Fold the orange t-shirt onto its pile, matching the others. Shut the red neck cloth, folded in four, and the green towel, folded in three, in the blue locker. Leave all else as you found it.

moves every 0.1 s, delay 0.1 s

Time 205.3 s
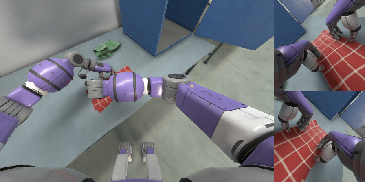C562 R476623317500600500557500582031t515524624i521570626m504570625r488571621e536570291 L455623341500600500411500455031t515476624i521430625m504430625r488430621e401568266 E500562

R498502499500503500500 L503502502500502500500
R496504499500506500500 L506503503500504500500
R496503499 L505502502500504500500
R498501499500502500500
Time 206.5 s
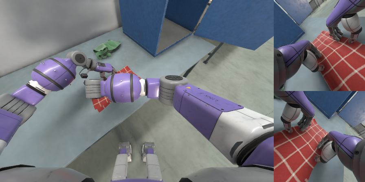C562 R475624317500600500562500579031t515524624i521570626m504570625r488571621e534571290 L457624341500600500409500459031t515476624i521430625m504430625r488430621e402568268 E500562

hold
L500501500
R500502500 L500502500
R500503500 L500503500
R500503500 L500504500
R500503500 L500504500
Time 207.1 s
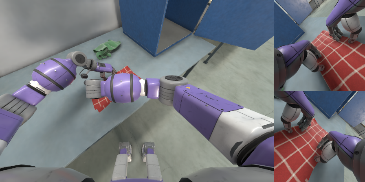C562 R475625317500600500562500579031t515524624i521570626m504570625r488571621e534571290 L457625341500600500409500459031t515476624i521430625m504430625r488430621e403569268 E500562

L500505500
Lt501500500
R500503500t499500500 Li500499500
Li500498500
Lt501499500
Lm500499500
Ri500500499 Lm500499501
Li501498501
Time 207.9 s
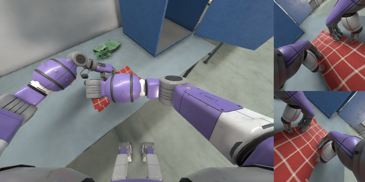C562 R475625317500600500562500579031t515524624i521570625m504570625r488571621e533571290 L457625342500600500409500459031t515477624i521431625m504431625r488430621e403569268 E500562

Rt500504500i500495500m500495500r500495500 Lt500495500i500503500m500504500r500504500
Ri500497500 L500504500i500504500m500505500
R501503501t500504500i500497500m500495500 Li500505500m500505500r500504500
Rt500504500i500496500m500495500r500495500 L500503500t500496500i500504500m500505500r500504500
R501503501500500500500t500504500m500495500 L500504500t500496500i500504500m500505500r500504500
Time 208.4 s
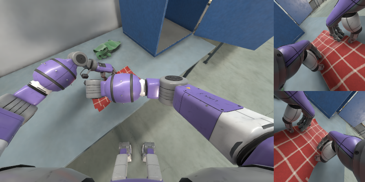C562 R475625317500600500562500579024t515527624i521566625m504565625r488566621e534571290 L457625342500600500409500459023t515473624i521435625m504435625r488434621e403569268 E500562

R501503501t500504500i500496500m500495500r500495500 Lt500496500i500504500m500505500r500504500
Rt500504500i500496500m500495500r500495500 Lt500495500i500504500m500505500r500504500
Rt500504500i500496500m500495500r500495500 Lt501495500i500505500m500505500r500504500
Rt500505500i500496500m500495500r500495500 Lt501494500i500505500m500505500r500504500
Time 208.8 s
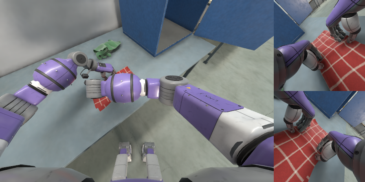C562 R475625317500600500562500579015t515530624i521561625m504559625r488560622e534571290 L457625342500600500409500459016t514470625i521439625m504441625r488439621e403569269 E500562

Rt500505500i500495500m500495500r500495500 Lt500494500i500505500m500505500r500504500
Rt500506500i500495500m500495500r500495500 Lt500494500i500505500m500505500r500504500
R501503500t500507500i500495500m500495500r500495500 L499504500t500494500i500506500m500505500r500504500
Rt500507500i500495500m500495500r500495500 Lt500493500i500506500m500506500r500504500
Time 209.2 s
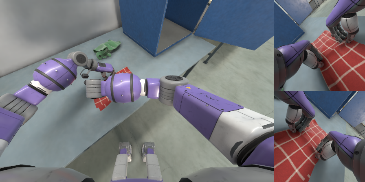C562 R475625317500600500562500579007t515533625i521557626m504553625r488554622e534571290 L457625342500600500409500459006t515466625i521444626m504446626r488444621e403569269 E500562

Rt500508499i500494500m500495500r500495500 L500504500t500492499i500507499m500506499r500504500
Rt500503499i500493500m500495500r500495500 Lt500491499i500508498m500505499r500504500
Ri500492498 Lt501487496i499508497m500503498r500506500
Rt501515496i499492497m500496498 L499504500t503470487i498517492m501508495
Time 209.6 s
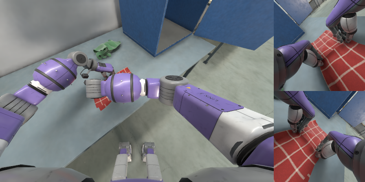C562 R475625317500600500562500579001t515535626i521553626m504549626r488548622e534571290 L457625342500600500409500459000t515463626i522448626m504450626r488449621e403569269 E500562

Rt503532487i498484493m501493495 Lt506456475i497525487m501513492
Rt506546476i497476488m501489493 Lt507453472i498528485m501515492
R501503500t507548472i497474486m501486492
hold
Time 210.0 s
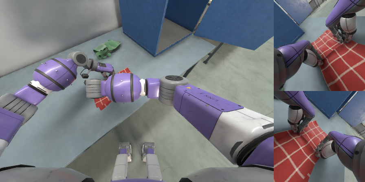C562 R475625317500600500562500579000t515537625i522552626m505550626r488547622e534571290 L457625342500600500409500459000t515461625i521448626m505450626r488453621e403569269 E500562

Ri497473485
Rm500485491
R501502500 L499502500
R501497500 L499497500
R501490500t507547472 L499490500500501501500
R501481500500501500500e500489508 L499480500
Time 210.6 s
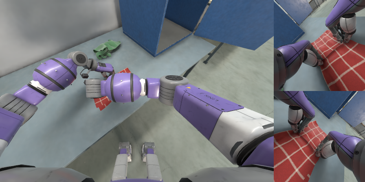C562 R475624317500600500562500579000t515538625i521552626m504550626r488547622e534571290 L457624341500600500409500459000t515460625i521448626m504450626r488453621e403569268 E500562

R500475500499502500500e499475517 L499474500500502500500
R500474500e498466521 L499473500500502500500
R501473500500501499500e497464519 L499473500500501499500
R501473500501500498500e496465516 L499473500501500498500
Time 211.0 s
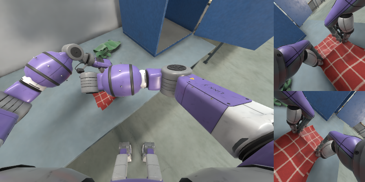C562 R475614317500600500563500578000t515538625i521552626m504551626r488547622e534561296 L457614341499600500408500461000t515460625i521448626m504450626r488453621e401565269 E500562

R500473501502498498500e495465514 L499473500501499497500
R500474501502498497500e496467511 L498473500501498496500
R501473501503498497500e496468509 L498473501501498496500
R501473501503497497500e497469507 L498474500502497497500
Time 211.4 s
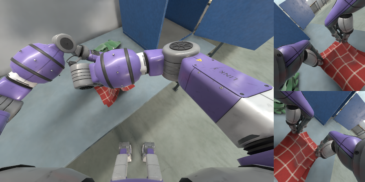C562 R475603318503600503562496578000t515538625i521552626m504551626r488547622e532546302 L457603341504600502409504460000t515460625i521448626m504450626r488453621e398561269 E500562

R502474502503496497500e499472506 L498474500502496496500
R503474504504493497500e502474505 L498474500503493495500
R504474506505489497500e506476505 L497474500503489494500
R505474508506488496500 L496474500504488494500
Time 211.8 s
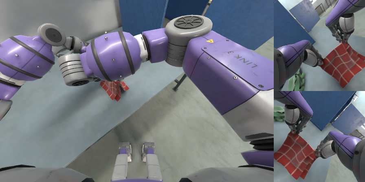C562 R476591319506599509556489582000t515538625i521552626m504551626r488547622e532534305 L456591341509599506412511454000t515460625i521448626m504450626r488453621e394558267 E500562

R507476510507488496500 L497477500504488493500
R508479511507487497500e516487503 L497479500504488493500
R509483512506487497500e519493503 L499483500504488494500i497529485
R511485513507488498500 L502485502506487495500
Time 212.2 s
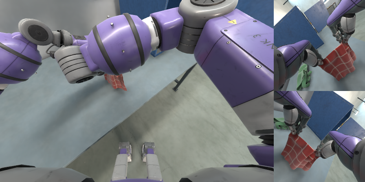C562 R479580323509597521539478589000t515538625i521552626m504551626r488547622e537526307 L455580342517598514424522440000t515460625i521448626m504451626r488453621e389555261 E500562

R512487515508488498500 L505488502506487495500
R515487516508487498500 L507488503506487495500
R516489517507487499500 L509489504506487495500m501514492
R517490518508487499500 L511490506506487495500
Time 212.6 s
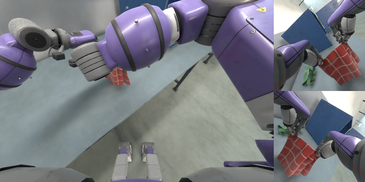C562 R484574330507594533521467592000t515538625i521552626m504551626r488547622e547520308 L457574343521594526438533428000t516461625i521448626m504451626r488453621e387554257 E500562

R518492518508487499500 L512492506507487495500
R518493518508487499500 L512493506507488496500
R518493518508488500500e534489494 L513494505508488496500
R518494518509488501500e534491492 L514494506508488496500
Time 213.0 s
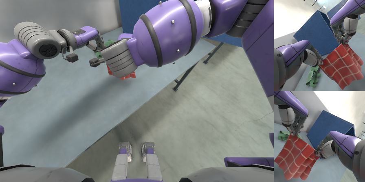C562 R491570338501590544502456590000t515538625i521552626m504550626r488547622e561515307 L462570346521590539455544422000t516460625i521448626m504452625r488453621e391560258 E500562

R519495518509489501500e535495490 L515495506508488497500
R520495519509489501500e537497488 L517495507509488497500
R519497518508489501500e533500488 L517498506508489497500
R515499515506491501500 L513499505506491498500
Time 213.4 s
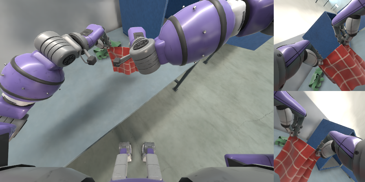C562 R499568347491583555488444582000t515538625i521552626m504550626r488547622e576513303 L469568349518583553472556422000t516460625i521448626m504452625r488453621e401572260 E500562

R511499511504494501500 L509497504505493499500
R505499506502497501500 L505498502
R502500501
R500500500
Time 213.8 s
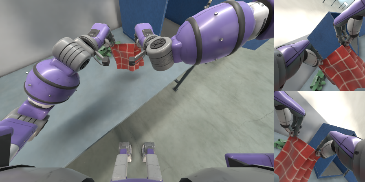C562 R503566351485579559480439577000t515538625i521552626m504550626r488547622e584513299 L473566351514579560481561423000t516460625i521448626m504452625r488453621e409579262 E500562

hold
hold
hold
hold
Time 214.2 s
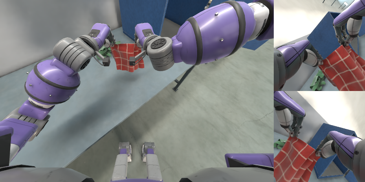C562 R503566351485579559481439577000t515538625i521552626m504550626r488547622e585513299 L473566351514579560481561423000t516460625i521448626m504452625r488453621e409579262 E500562

hold
hold
hold
hold
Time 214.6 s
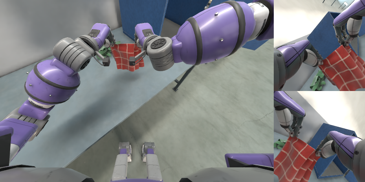C562 R503566351485579559481439577000t515538625i521552626m504550626r488547622e585513299 L473566351514579560481561423000t516460625i521448626m504452625r488453621e409579262 E500562

hold
hold
hold
hold
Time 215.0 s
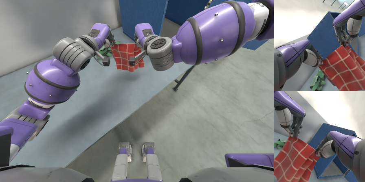C562 R503566351485579559481439577000t515538625i521552626m504550626r488547622e585513299 L473566351514579560481561423000t516460625i521448626m504452625r488453621e409579262 E500562

hold
hold
hold
hold
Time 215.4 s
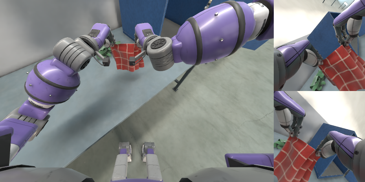C562 R503566351485579559481439577000t515538625i521552626m504550626r488547622e585513299 L473566351514579560481561423000t516460625i521448626m504452625r488453621e409579262 E500562

hold
hold
hold
hold
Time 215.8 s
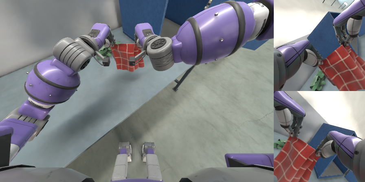C562 R503566351485579559481439577000t515538625i521552626m504550626r488547622e585513299 L473566351514579560481561423000t516460625i521448626m504452625r488453621e409579262 E500562

hold
hold
hold
hold
B500498501
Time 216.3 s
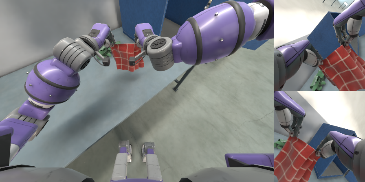C562 R503566351485579559481439577000t515538625i521552626m504550626r488547622e585513299 L473566351514579560481561423000t516460625i521448626m504452625r488453621e409579262 E500562

B500496502
B500494502
B500492503
B500490504
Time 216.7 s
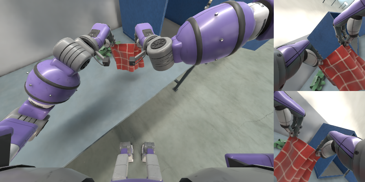C562 R503566351485579559481439577000t515538625i521552626m504550626r488547622e585513299 L473566351514579560481561423000t516460625i521448626m504452625r488453621e409579262 E500562

B500488505
L500500500 B500487505
B500485506
B500483506
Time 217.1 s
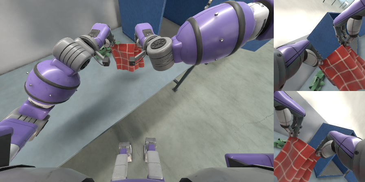C562 R503566351485579559481439577000t515538625i521552626m504550626r488547622e585513299 L473566351514579560481561423000t516460625i521448626m504452625r488453621e409579262 E500562

B500482507
B500480508
B500478509
B500476509
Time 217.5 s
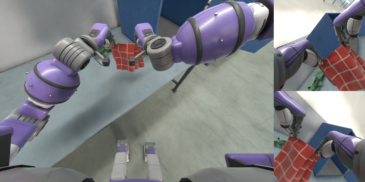C562 R503566351485579559481439577000t515538625i521552626m504550626r488547622e585513299 L473566351514579560481561423000t516460625i521448626m504452625r488453621e409579262 E500562

B500475510
B500473511
B500472511
B500471511
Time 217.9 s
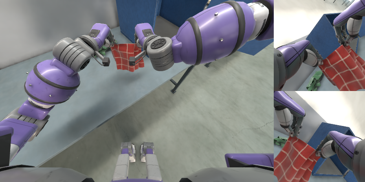C562 R503566351485579559481439577000t515538625i521552626m504550626r488547622e585513299 L473566351514579560481561423000t516460625i521448626m504452625r488453621e409579262 E500562

B500470512
B500468513
B500467513
B500466513
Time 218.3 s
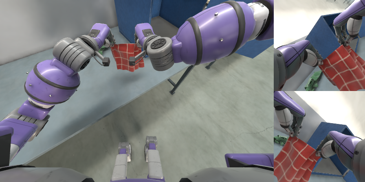C562 R503566351485579559481439577000t515538625i521552626m504550626r488547622e585513299 L473566351514579560481561423000t516460625i521448626m504452625r488453621e409579262 E500562

B500464514
B500463514
B500462515
B500462515
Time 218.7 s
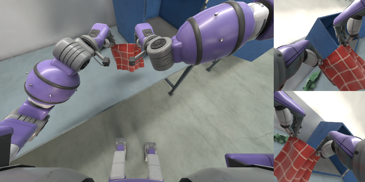C562 R503566351485579559481439577000t515538625i521552626m504550626r488547622e585513299 L473566351514579560481561423000t516460625i521448626m504452625r488453621e409579262 E500562

B500462515
B500461515
B500461515
B500460516
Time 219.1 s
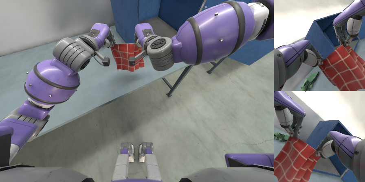C562 R503566351485579559481439577000t515538625i521552626m504550626r488547622e585513299 L473566351514579560481561423000t516460625i521448626m504452625r488453621e409579262 E500562

B500460516
B500459516
B500460516
B501460516
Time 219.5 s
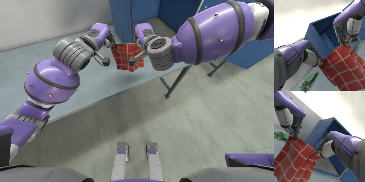C562 R503566351485579559481439577000t515538625i521552626m504550626r488547622e585513299 L473566351514579560481562423000t516460625i521448626m504452625r488453621e409579262 E500562

B501458517
B500459516
B500459516
B500459516
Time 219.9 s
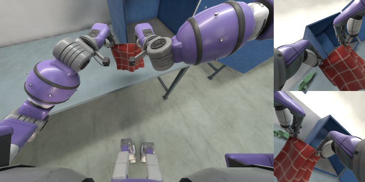C562 R503566351485579559481439577000t515538625i521552626m504550626r488547622e584513299 L473566351514579560481561423000t516460625i521448626m504452625r488453621e409579261 E500562

B500459516
B500460516
B500461515
B500461515
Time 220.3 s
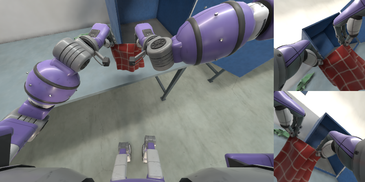C562 R503566351485579559481439577000t515538625i521552626m504550626r488547622e584513299 L473566351514579560481561423000t516460625i521448626m504452625r488453621e409579262 E500562

B500462515
B500464514
B500464514
B500465514
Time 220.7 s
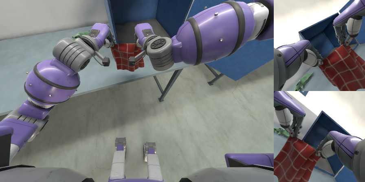C562 R503566351485579559481439577000t515538625i521552626m504550626r488547622e584513299 L473566351514579560481561423000t516460625i521448626m504452625r488453621e409579262 E500562

B500466514
B500467513
B500468513
B500470512
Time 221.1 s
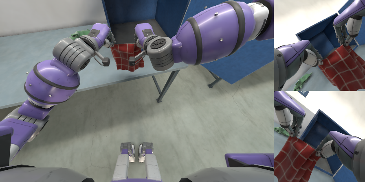C562 R503566351485579559481439577000t515538625i521552626m504550626r488547622e585513299 L473566351514579560481562423000t516460625i521448626m504452625r488453621e409579262 E500562

B500470511
B500472511
B500474510
B500475510
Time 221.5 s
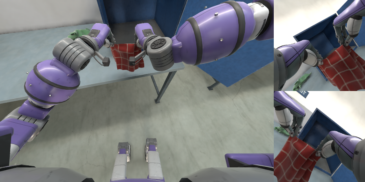C562 R503566351485579559481439577000t515538625i521552626m504550626r488547622e584513299 L473566351514579560481561423000t516460625i521448626m504452625r488453621e409579262 E500562

B500476509
B500478509
B500481508
B500482507
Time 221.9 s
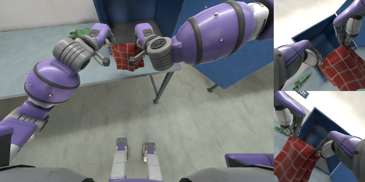C562 R503566351485579559481439577000t515538625i521552626m504550626r488547622e584513299 L473566351514579560481561423000t516460625i521448626m504452625r488453621e409579262 E500562

B500483506
B500485506
B500487505
B500489505
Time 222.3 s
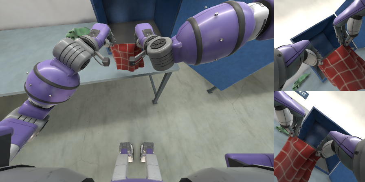C562 R503566351485579559481439577000t515538625i521552626m504550626r488547622e584513299 L473566351514579560481561423000t516460625i521448626m504452625r488453621e409579262 E500562

B500491504
B500493503
B500495502
B500496501
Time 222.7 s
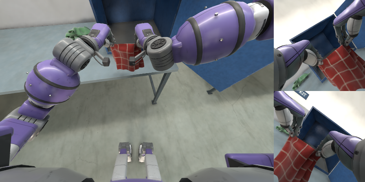C562 R503566351485579559481439577000t515538625i521552626m504550626r488547622e585513299 L473566351514579560481561423000t516460625i521448626m504452625r488453621e409579262 E500562

hold
hold
hold
hold
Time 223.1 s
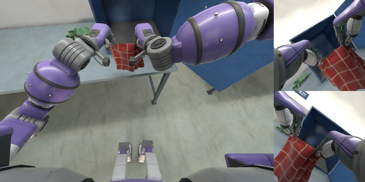C562 R503566351485579559481439577000t515538625i521552626m504550626r488547622e584513299 L473566351514579560481561423000t516460625i521448626m504452625r488453621e409579262 E500562

L500500500
hold
R502502502498500499500 L502502502498500500500
R504504505495500498500 L504504504494499501500
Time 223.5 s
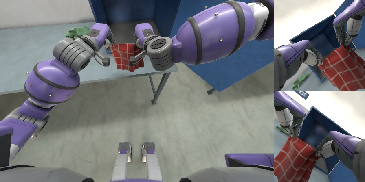C562 R503567351485580559480439577000t515538625i521552626m504550626r488547622e585513299 L473566351514579560481561423000t516460625i521448626m504452625r488453621e409579262 E500562

R507507508490500498500 L507507507490499502500
R510509511487500497500 L509509510487499503500
R511510512486499496500 L510510511486499503500
R511510511486499496500e500487497 L510510511486499503500
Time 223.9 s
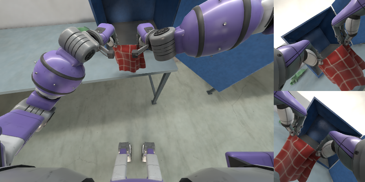C562 R506570355488588546478453585000t515538625i521552626m504550626r488547622e586511298 L476570354511588547481548414000t516460625i521448626m504451626r488453621e413577269 E500562

R511510512486500496500e498485498 L510511512485499504500
R510510512486500496500e496486499 L510511512485498504500
R511511512486500496500e494487500 L510511511486498503500
R511510512486500497500 L509510511486499503500
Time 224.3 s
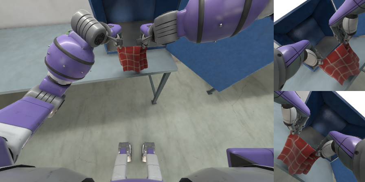C562 R511575359493596526475473593000t515539625i521552626m504551626r488547622e585506298 L481575358506596527480527406000t516459625i522447626m504451626r488453621e421574280 E500562

R510510510488500497500 L508510509488499503500i496530484
R507505508491499497500 L506506507491499502500
R504504504e498500502 L503505504
L500501502498500501500
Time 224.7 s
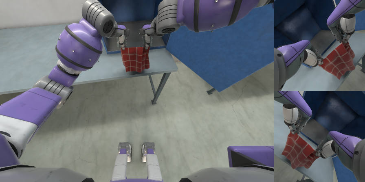C562 R514579362497599511474489596000t515539625i521553626m504551626r488547622e582502298 L484579361503599511481511402000t516459625i522447626m504451626r488453621e428570287 E500562

R502501500
hold
hold
L498501500
